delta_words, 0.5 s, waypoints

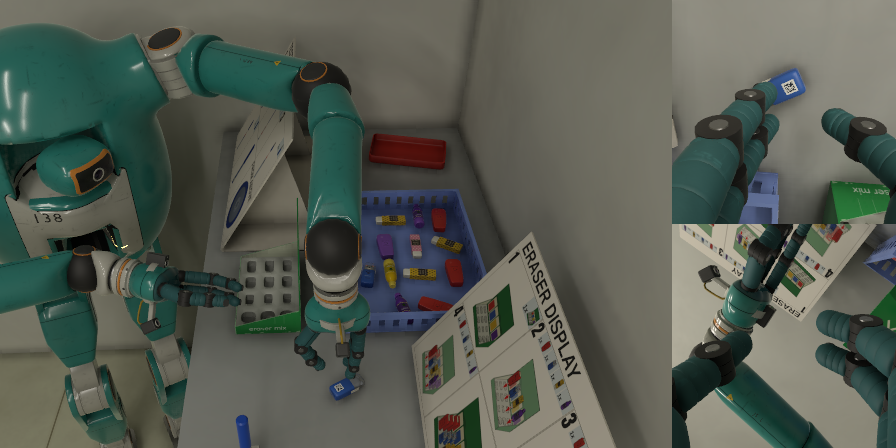R -157 709 657, 97 1 -23, 18 58 80, 39, tips 0 -29 145, 12 28 147, -12 28 147. L 19 773 587, 6 100 0, -100 6 -4, 27, tips 0 32 144, 12 -13 156, -12 -10 156. Base. Camera 862, 1 65 76, 100 -2 0

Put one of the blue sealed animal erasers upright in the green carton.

R right 0 open 1t500500500i500500500m500500500 L right 3 down 4 near 1 tipnear 3 cw 50 tipright 4 close 1t500500500i500499500m500500500 B500500500
